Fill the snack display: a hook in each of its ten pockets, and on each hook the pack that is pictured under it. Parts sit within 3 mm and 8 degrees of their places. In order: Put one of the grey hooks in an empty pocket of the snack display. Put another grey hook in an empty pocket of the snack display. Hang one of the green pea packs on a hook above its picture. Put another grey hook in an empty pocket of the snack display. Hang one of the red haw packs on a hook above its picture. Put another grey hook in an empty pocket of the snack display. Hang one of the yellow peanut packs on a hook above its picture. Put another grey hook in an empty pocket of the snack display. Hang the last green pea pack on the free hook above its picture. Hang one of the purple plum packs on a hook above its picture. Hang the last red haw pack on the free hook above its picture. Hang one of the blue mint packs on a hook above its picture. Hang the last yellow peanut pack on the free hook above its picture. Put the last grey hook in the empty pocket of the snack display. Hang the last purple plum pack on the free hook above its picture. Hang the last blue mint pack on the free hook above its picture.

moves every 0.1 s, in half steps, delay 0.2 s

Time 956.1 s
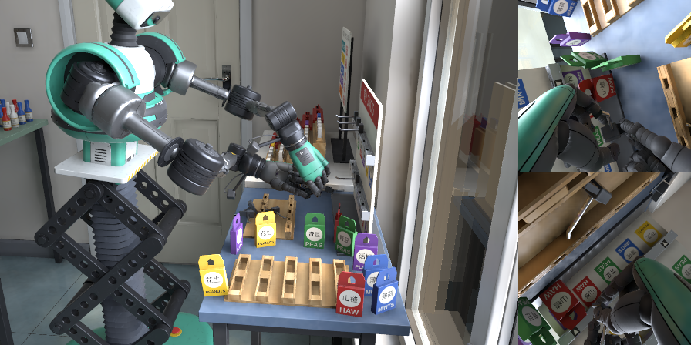C519 R531618547570515430561538569000t515538624i516553626m507545563r490542556l478542551e466577485 L535612546525578558453458577015t515473624i515432625m507456574r490460566l479461560e487569616

Lt500498499i500502499r500500499
Lt501494498i501506498m500500498r500500498l500499498
Lt502488496i502511496m500500497r500500497l500500497
Lt501488496i502512496m500500497r500500497
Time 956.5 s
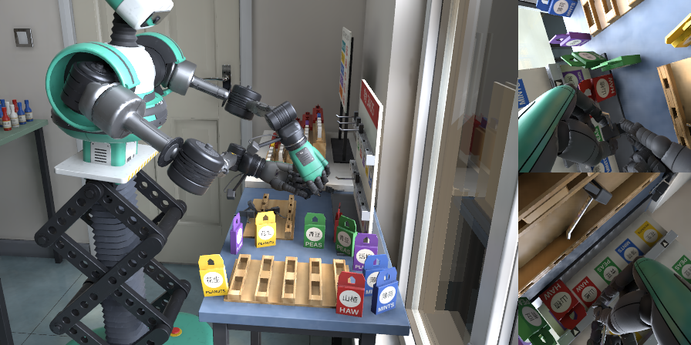C519 R531618547570515430561538569000t515538624i516553626m507545563r490542556l478542551e466577485 L535612546525578558453458577007t515468624i515437625m507456573r490460565l479461559e487569616

Lt501487496i502513496m500500497r500500497l501500497
Lm500500497r500500497
Lm500500497r500500497l501499498
Lm500500497r500500497l500500498
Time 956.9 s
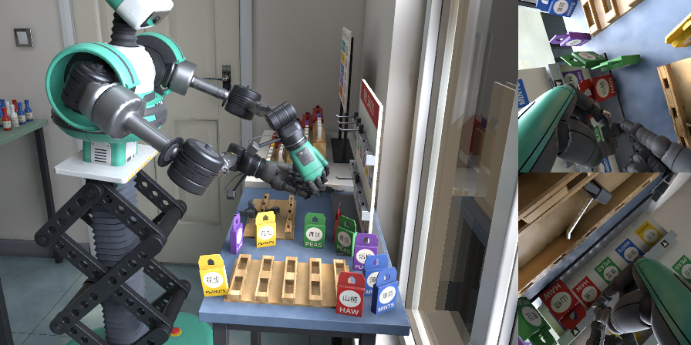C519 R531618547570515430561538569000t515538625i516553626m507545563r490542556l478542551e466577485 L535612546525578558453458577006t515467624i515438625m507456569r490460562l479461555e487569616

hold
Rt503511496i502490496r500501500 Lm500500497r500499497l500500498
Rt502505498i501495498
Rt499500500i499500500r500499500 Lm500500497l500499498
Rt500499500i500501500r500499500
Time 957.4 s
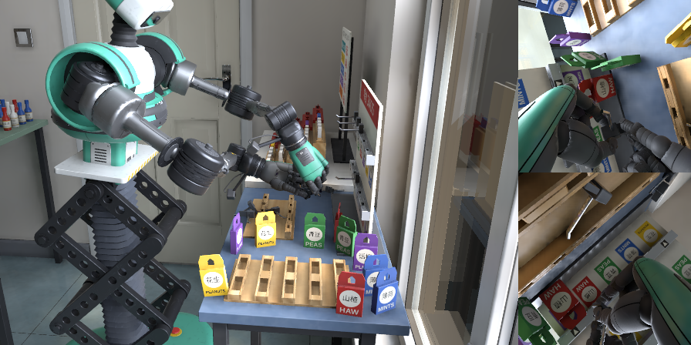C519 R531618547570515430561538569000t515538624i517553626m507545563r490543556l478542551e466577485 L535612546525578558453458577006t515468624i515438625m507456565r490459558l479460552e487569616

Rt500498500i500501500 Lm500499498r499499499l500499499
Rt500498500i500502500
Rt500497500i499503500
Rt500493500i499508500m500500502r500499502l500499503 Lr500498499l500499500
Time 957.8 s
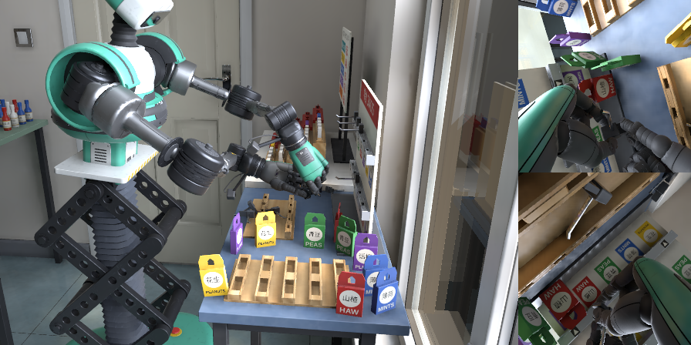C519 R531618547570515430561538569000t515535624i516555626m507545563r490542556l478542551e466577485 L535612546525578558453458577006t515468624i515438625m507455563r490458556l478459551e487569616

Rt500496500m500499507r500499506
Rm500500505r500499505l501498506
Rm500500502l500499503
Rm500500502r500500502l500500503
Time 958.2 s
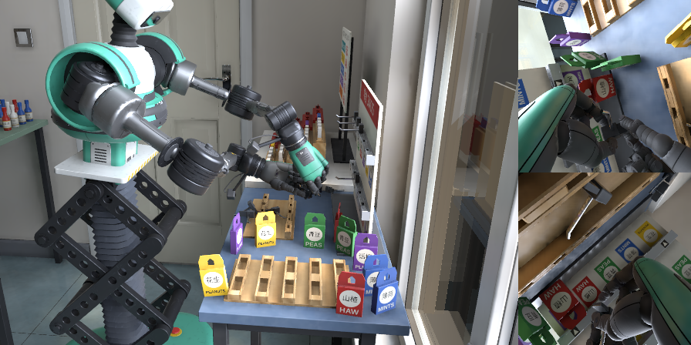C519 R531618547570515430561538569008t514530625i515562626m507544569r490541561l478541554e466577485 L535612546525578558453458577007t515468624i515438625m507455562r490457556l478458551e487569616

Rr500500502l500500502
R495498505r500500502
R487496514m499500502r500500502
R477494522500496498500m499500502r500500502l501500501 L502490500499502496500
R468492530499490496500m500500502r500500502 L506472499496508493500
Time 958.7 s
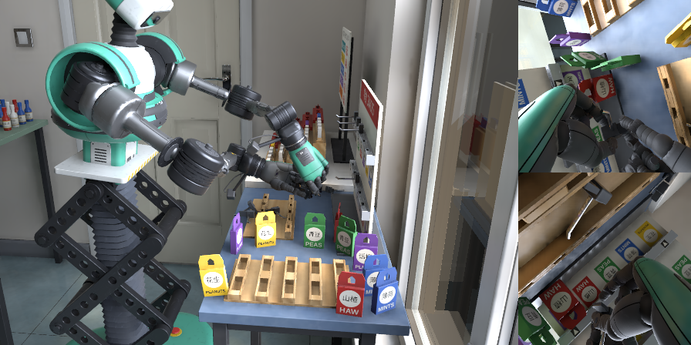C519 R531618547570515430561538569008t514530625i515563626m507544570r490541563l478540558e466578486 L535612546525578558453458577007t515468624i515438625m507455562r490457556l478458551e487569616

R464486540501480494500m500500502 L514448497494518485500
R462480548500472492500m500500502l500499501 L519428495490528476500
R464472556501464489500 L523416494486536468500
R468466563501458487500e510478491 L523414494486540466500
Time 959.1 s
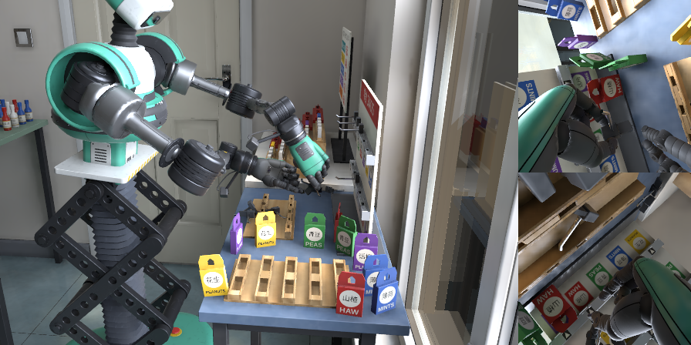C519 R524615556579513439553536577008t514530625i515563626m506544573r490540566l479540559e466578487 L538603545539577551458465584007t515467624i515438625m507455562r490457556l478458551e488567620

R476460568503454487500e514470490 L524416496486542466500
R482456570502450485500 L526418496483542465500
R486454569502448485500 L528420497483542465500
R490452568502446483500 L532422496483540465500
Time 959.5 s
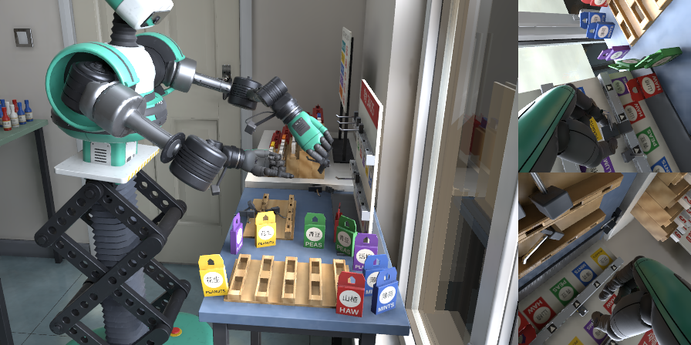C519 R519608568592506462534532589008t514530625i515563626m506544574r490540566l478539560e468573485 L543588543565569531475481595007t515468624i515438625m507455562r490457556l478458551e488563632

R493452565502444483500 L542424496486540466500e492480549
R497454565502444485500 L552432493486538468500e493478539
R497454563502444485500 L558450494487530474500
R497456563502444485500e508464490 L554476495492520483500
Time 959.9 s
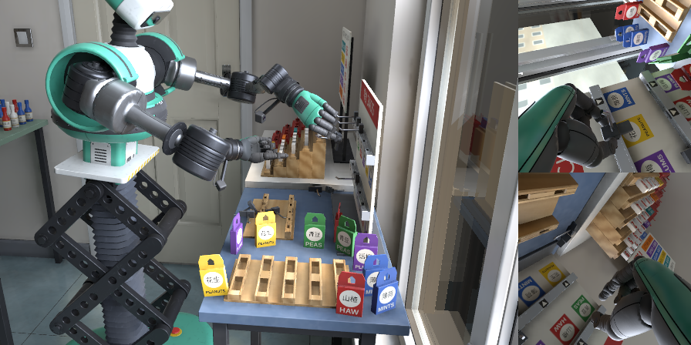C519 R518599584600495499502529596008t514530625i515563626m506544574r490540566l478539560e470566481 L551571541585552503500495600007t515468624i515438625m507455562r490457556l478458551e486559642

R490460560500444484500e507474494 L540498496496510491500
R482466562498446484500e504486499 L520502497
R471476557490448484500e505486503
R457484552480450484500e513470509
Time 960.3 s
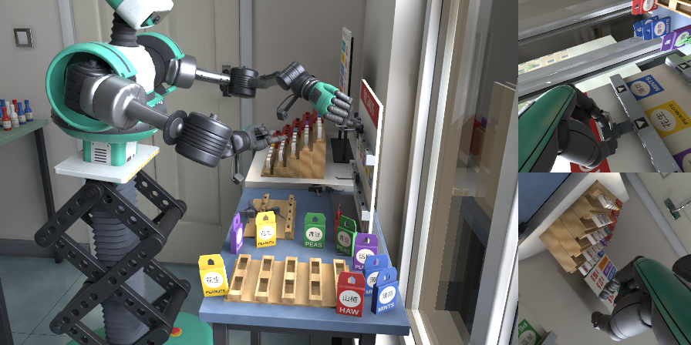C519 R515589599590484540466531589008t514530625i515563626m506544574r490540566l478539560e471560480 L562567540590542490512500599007t515468624i515438625m507455562r490457556l478458551e486558642

R446496542473450484500e515464511 L498500500
R440508533471452484500e510468508
R437518522471454482500
R435524512471454482500
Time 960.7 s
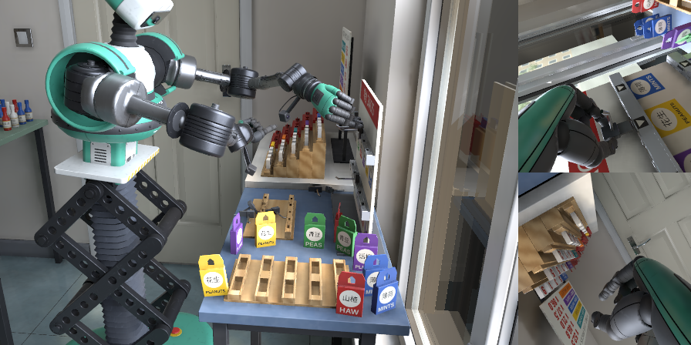C519 R504589610569485570443548566008t514530625i515563626m506544574r490540566l478539560e474554482 L561566540590542489512500599007t515468624i515438625m507455562r490457556l478458551e486558642

R435530502469452483500
R437532495469452483500
R439532488471454482500
R442534481471454484500
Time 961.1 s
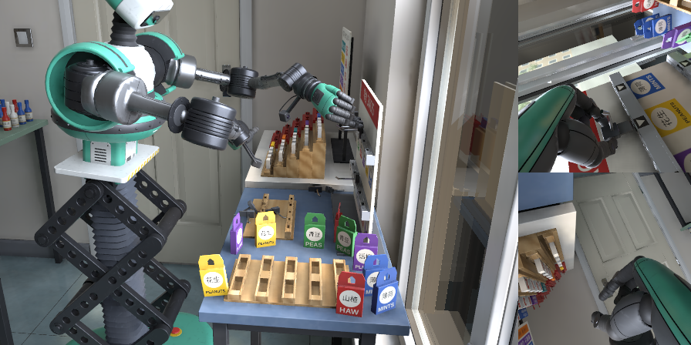C519 R492594612545494589434565538008t514530625i515563626m506544574r490540566l478539560e474554482 L561566540590542489512500599007t515468624i515438625m507455562r490457556l478458551e486558642

R446534472469454485500
R450534465469454483500
R452532456465458484500
R457530449459466483500
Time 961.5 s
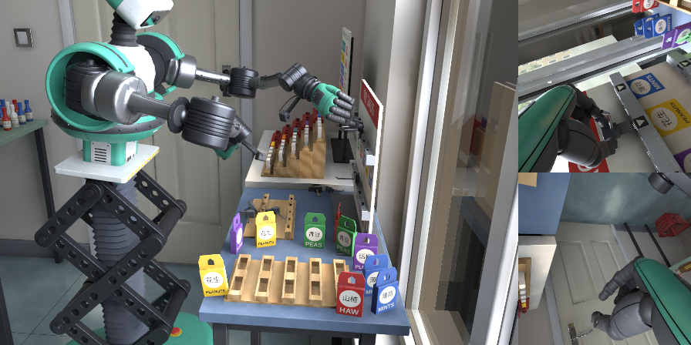C519 R479602607515510598436577502008t514530625i515563626m506544574r490540566l478539560e474551482 L561566540590542489512500599007t515468624i515438625m507455562r490457556l478458551e486558642

R463526441454474480500
R468526436452478479500
R473524431450480479500
R478524427450480479500e501416537
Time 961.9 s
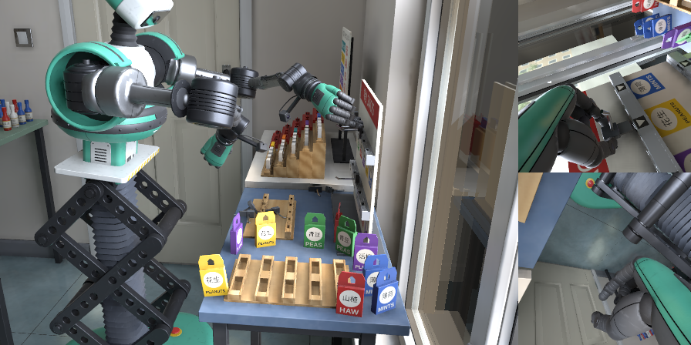C519 R470609596496537593449579467008t514530625i515563626m506544574r490540566l478539560e476537485 L562566540590542490512500599007t515468624i515438625m507455562r490457556l478458551e486558642

R485524423450482479500e499436537
R493526423450482479500e500464527
R504530425450482481500e505496519
R517534428450482481500e509514518
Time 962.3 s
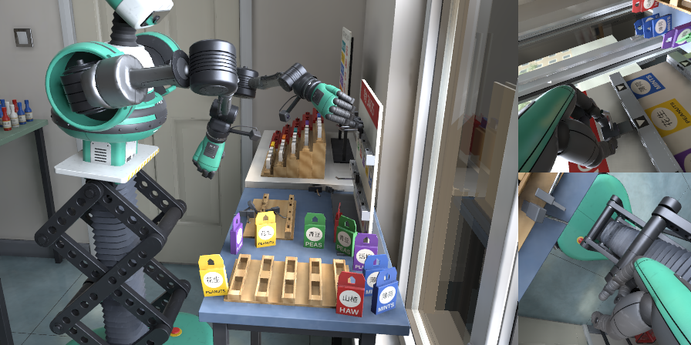C519 R466615581492567574467568435008t514530625i515563626m506544574r490540566l478539560e476525490 L561566540590542490512500599007t515468624i515438625m507455562r490457556l478458551e486558642

R532536437452484481500e512530522
R547534449456484480500e512540524
R555534466461486483500e512546532
R559530479468488485500e510534541
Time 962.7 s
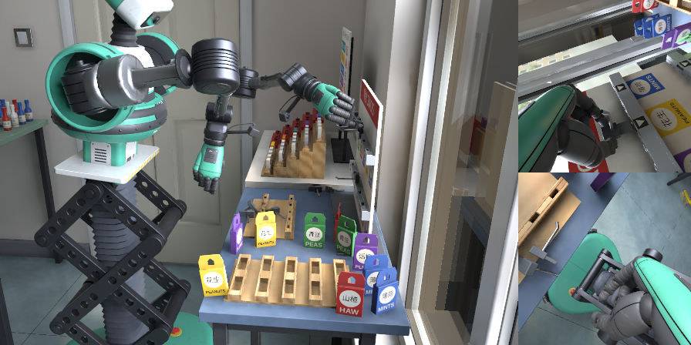C519 R471622566495588547484546413008t514530625i515563626m506544574r490540566l478539560e478530494 L561566540590542490512500599007t515468624i515438625m507455562r490457556l478458551e486558642

R555526490475490490500e508526539
R549522496482494492500e505530528
R541516498490496494500e503530512 L500498500
R530512497e501520504
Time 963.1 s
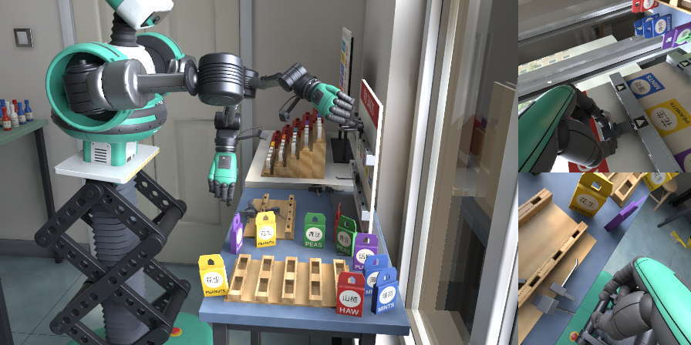C519 R482628560499596527495527404008t514530625i515563626m506544574r490540566l478539560e479536501 L561567540590542490512500599007t515468624i515438625m507455562r490457556l478458551e486558642

R520508497500500498500e500510502
R510502500
hold
Lt502487496
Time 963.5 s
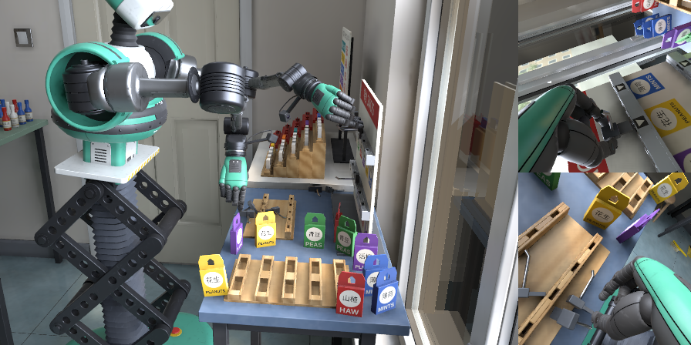C519 R488631560501597525496525403008t514530625i515563626m506544574r490540566l478539560e480539501 L562566540590542489512500599007t515468624i515438625m507455562r490457556l478458551e486558642

hold
R500500500
R500504502 L502500500
R499508504 L504500499
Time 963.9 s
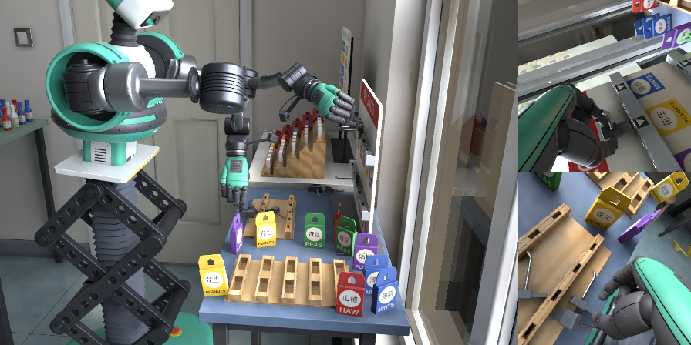C519 R488631560501597525496525403008t514530625i515563626m506544574r490540566l478539560e480539501 L562566540590542490512500599006t515467624i515438625m507455562r490457556l478458551e486558642

R499510506 L506500499498500500500
R499510506 L506500499
R501510504 L506500499498500500500
R499510504 L504500499498500500500
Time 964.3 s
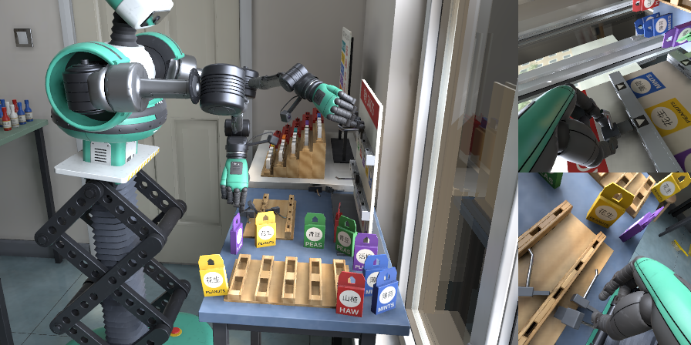C519 R488633561501597525496525403008t514530625i515563626m506544574r490540566l478539560e480540503 L563567540590543489512501599006t516467624i515438625m507455562r490457556l478458551e486558641

R499510502e500516502 L504500499
R499512502e500520500 L506500499498500500500
R500512502e500520500 L506500499
R501510504e499516502
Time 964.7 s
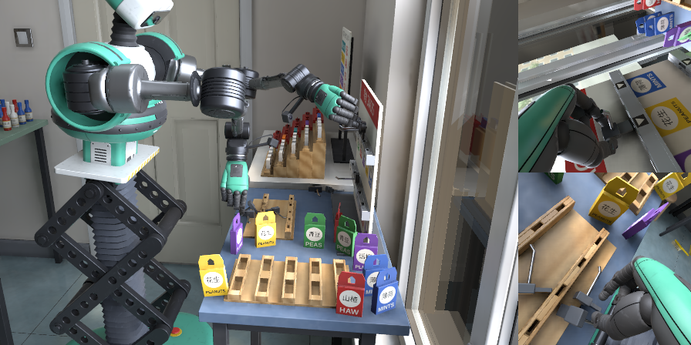C519 R488635561501597524496524403008t514530625i515563626m506544574r490540566l478539560e480543503 L564567539590543489512502599006t516467624i515438625m507455562r490457556l478458551e487559641

R501510504e499516502 L502502501
R499510504e499516502
R499510502 L500508500
Rt501500500 L500510500
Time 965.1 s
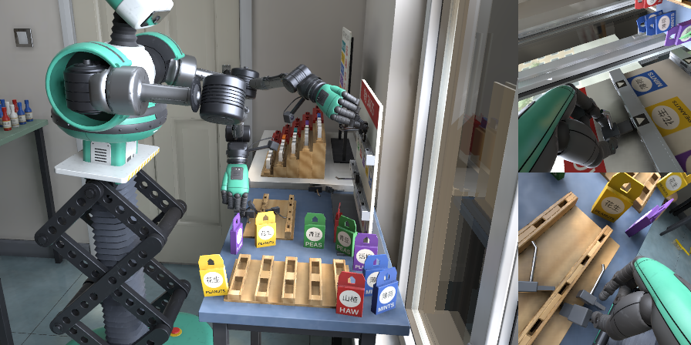C519 R488638562501597525496525403008t514531625i515563626m506544574r490540566l478539560e479546503 L564567539590543489512502599006t516467624i515438625m507455562r490457556l478458551e487559641

L500512500
L500512500
L498512499
L498510499
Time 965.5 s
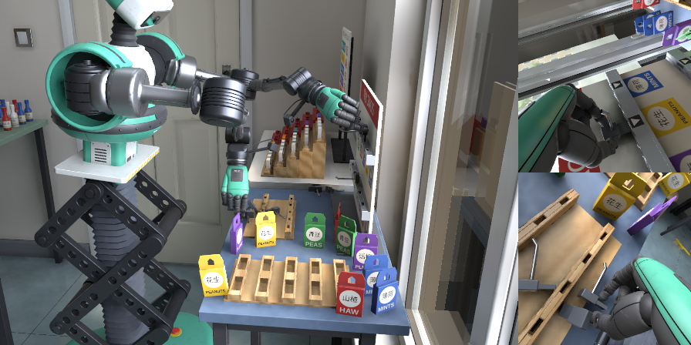C519 R488638562501597525496525403008t515531625i515563626m506544574r490540566l478539560e479547503 L565569539590543489511502599006t515467624i515438625m507455562r490457556l478458551e486560641

L500510498
L500512500
L500512500
L498510500
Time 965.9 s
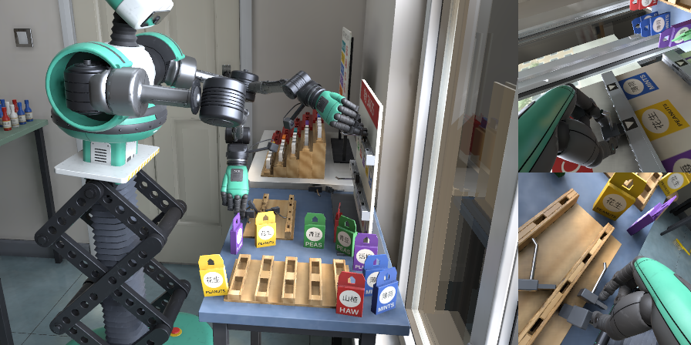C519 R488638562501597525496525403008t515531625i515563626m506544574r490540566l478539560e479547503 L565572539590543489511502599007t515468624i515438625m507455562r490457556l478458551e486561641

hold
hold
hold
hold
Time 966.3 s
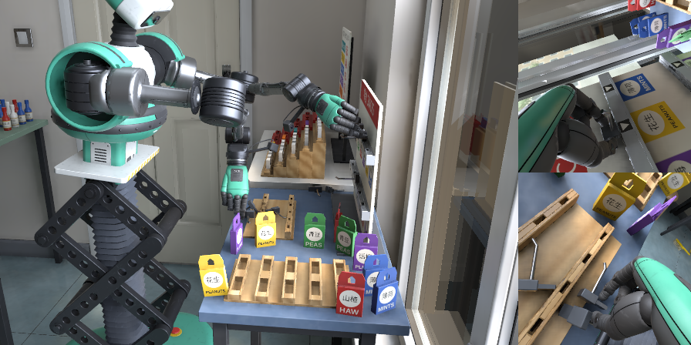C519 R488638562501597525496525403008t515531625i515563626m506544574r490540566l478539560e479547503 L564573539590543489512502599006t515467624i515438625m507455562r490457556l478458551e486562641

Rt500506500i501494500 Lt501493498i501506498
Lt501500500i500501500
Ri501494500 Lt500501500i500499500
Rt500505500i500494500 Lt500502500i500499500
Rt500505500i500494500 Lt500502500i500498500
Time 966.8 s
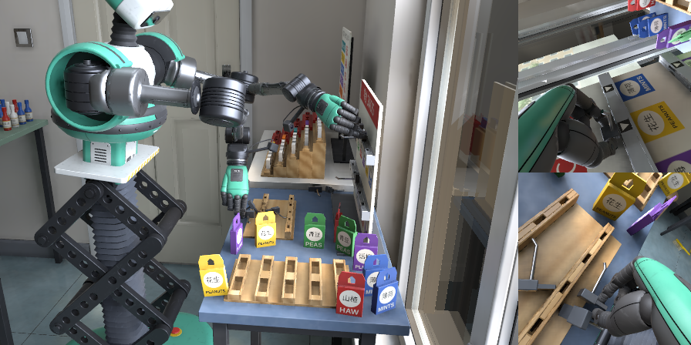C519 R488638562501597525496525403000t515536625i516557626m506544574r490540566l478539560e479547503 L564573539590543489511502599009t515469624i515436625m507455562r490457556l478458551e486562641

Rt500505500i501494499 Lt500502500i500497500
Rt500504499i501494498 Lt500505500i500495500m500501504r500502503l501502502
Rt501509497i502491497m500500498r500500498l501500498 Lm500502507r500501503l500501503
Rt501513495i501490496m500500497r500500497 Lt501504500m500502508r500502506l501502506
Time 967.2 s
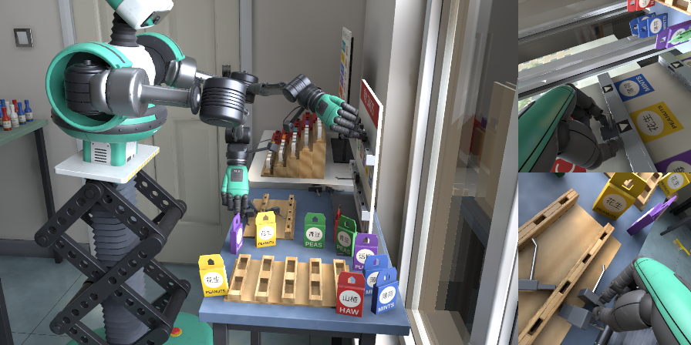C519 R488638562501597525496525403000t515536626i517552626m506544574r490540566l478539560e479547503 L564573539590543489511502599015t514473624i515432625m507456565r490458557l478459552e486562641

Rt502514495i501492497m500500497l501500497 Lm499500506l500500504
Rt502513495i501493497m500500497r500500497 L490494500499498502500m499499505l500500502
Rm500500497r500500497l501500497 L474486502499496504500m500500502r500500502l500500502
L459478508493490512500m500500502r500500502
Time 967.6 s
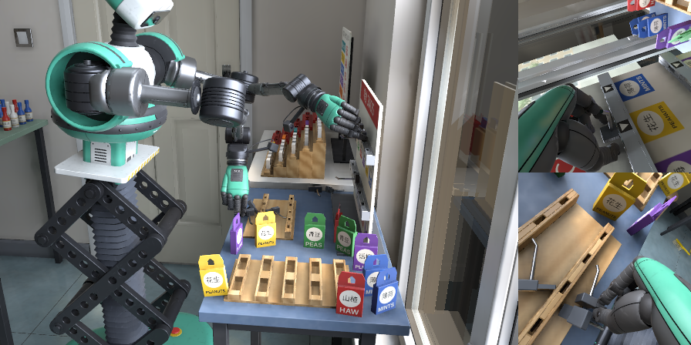C519 R488638562501597525496525403000t514536625i517551625m506544570r490540562l479539557e479547503 L564573539590543489511502599018t515476624i515430625m506457572r490459562l478460557e486562641

Ri501494498m500500497r500500497l500500498 L448472513486480526500r500500502
R500492498m500500497l500500498 L447476517481472540500r500500502l501500501
R500482498 L449480519480468544500
R499470494507504502500t503513496m500500497r500501498l500501498 L452482522478468546500
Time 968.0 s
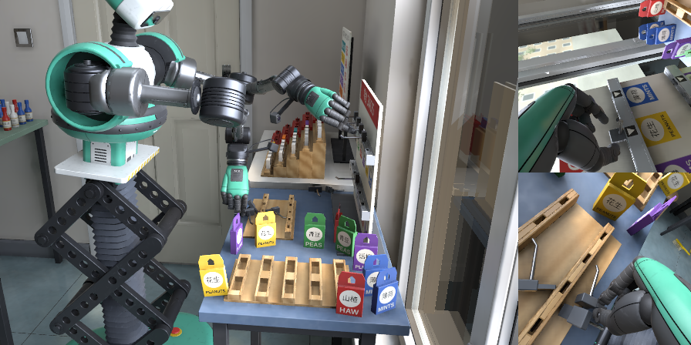C519 R488637562501597525496525403000t515536625i517551625m506544566r490540559l479539553e479547503 L553569542580560496495513599018t515476624i515430625m506457574r490459565l479460559e485563643

R498462492518512508500 L454484524478466546500r500501501l500501501e502496501
R497456488531520511500 L459486525478466546500e502494501
R495454487538526513500m500501498r500501499l500501499 L460488522478466546500
R492454485543528514500 L461488524478468546500
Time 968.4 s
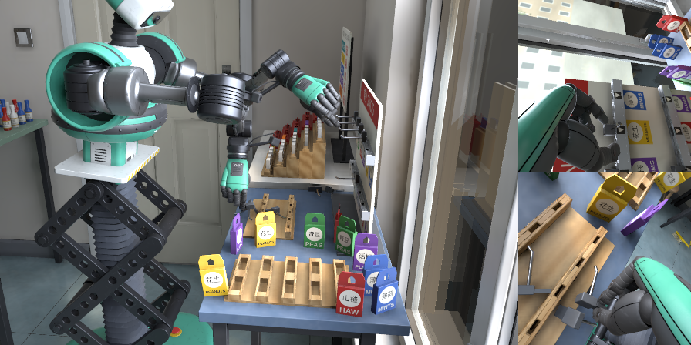C519 R488629561500592539485538409000t515536625i517551625m506544564r490541557l479540552e479544494 L543567547558582501467522592018t515476624i515430625m506457574r490460566l479461560e485563643

R488456486545530516500 L461492524478468546500
R485458487547530515500r499501499l500501500 L462492528478468546500
R483460488547532515500 L462494528478466546500
R483464488549532517500 L462494528480466546500
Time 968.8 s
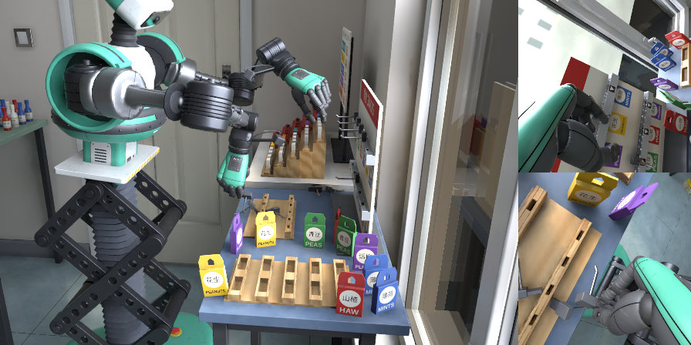C519 R486621560502578562466559427000t515536625i517551625m506545562r490542556l478541551e471545473 L535566552533595497444521580018t515476624i515430625m506457574r490460566l479461560e484564644

R481466488549530517500 L459498527480468546500
R481466488549530517500 L455502527478468546500
R479466491549530515500 L454508530478468545500
R477468491549530515500 L457516525481472542500
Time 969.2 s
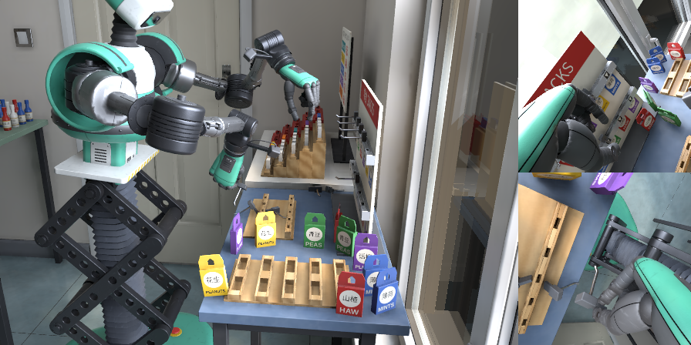C519 R482613558511554584446574460000t515536625i517551625m506545562r490542556l478542551e457550456 L525565557503599487423511562018t515476624i515430625m506457574r490460566l479461560e482566646

R477470491549530517500 L466524514486478534500e482516519
R477472491547532517500 L479522505489486523500
R480472493547530517500 L490512502
R478472493548528521500 L498504500499498504500
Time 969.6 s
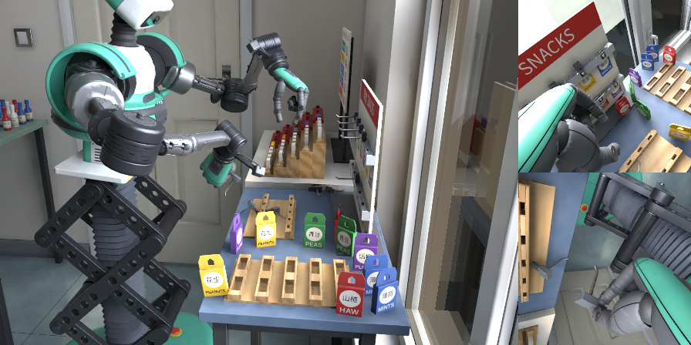C519 R478606557526526593433574498000t515536625i517551625m506545562r490542556l478542551e440554444 L518569560483595475413498549018t515476624i515430625m506457574r490460566l479461560e478570650

R478470495549526525500
R478470495548524527500
R478470495548524527500t504513496i501494498r500501500
R481470497548524527500
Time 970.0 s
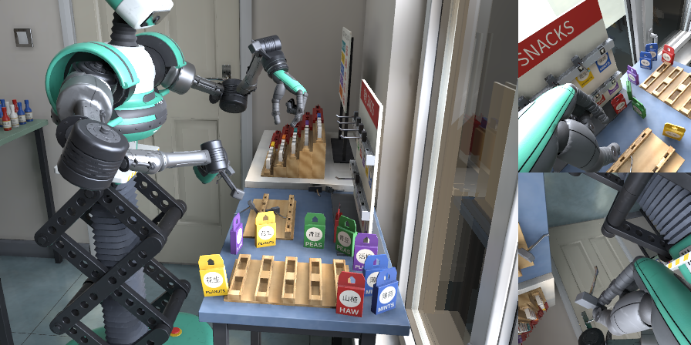C519 R475599556542501591425557534000t515536625i517551625m506545562r490542556l478542551e426558439 L517570560481595474412496548018t515476624i515430625m506457574r490460566l479461560e478570650

R483470496548524527500
R485466498548522527500
R487464497548522529500
R493464498550524529500e478518501
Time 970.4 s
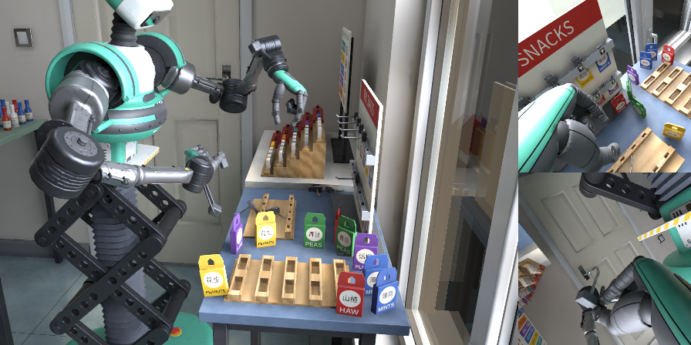C519 R472592554558483580425527560000t516537625i517551626m506545562r490543556l478542551e417560438 L517570560481595474412496548018t515476624i515430625m506457574r490460566l479461560e478570650

R499466496550524527500
R509466496548526527500
R516468496548524527500
R522474499548524527500
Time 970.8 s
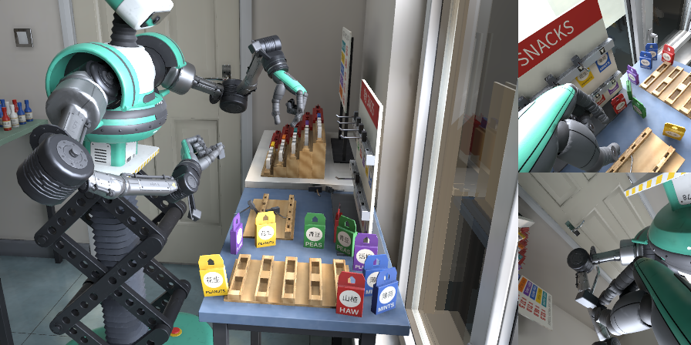C519 R472585553574473561435490575000t516537625i517551626m506545562r490543556l478542551e412564439 L517570560482595474412496548018t515476624i515430625m506457574r490460566l479461560e478570650

R529482499548526527500
R533486500549526525500
R537492499552524518500
R537496501553524514500
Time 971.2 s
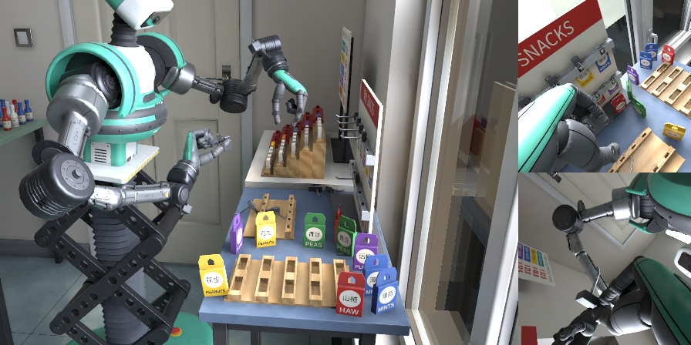C519 R478581551588472538453454576000t516537625i517551626m506545562r490543556l478542551e411575443 L517570560482595474412496548018t515476624i515430625m506457574r490460566l479461560e478570650

R538498503554526509500
R540500505556526509500e507586577
R540500505555526507500e508580584
R541500506553524507500e508572591
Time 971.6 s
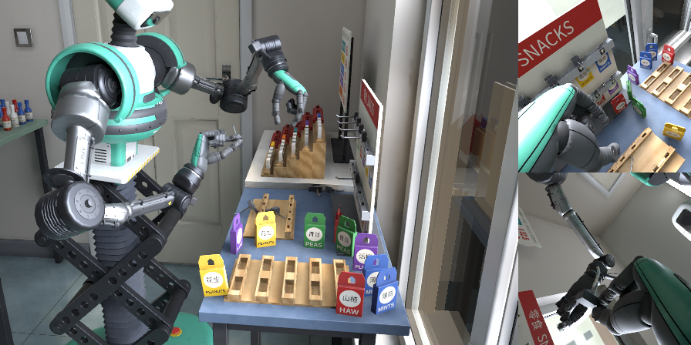C519 R486581550595470511469425559000t516537625i517551626m506545562r490543556l478542551e411592456 L517570560482595474412496548018t515476624i515430625m506457574r490460566l479461560e478570650

R543502506553524507500e505568598
R544502504554524509500e508560601
R544500504554526509500e509550605
R544498504551524508500
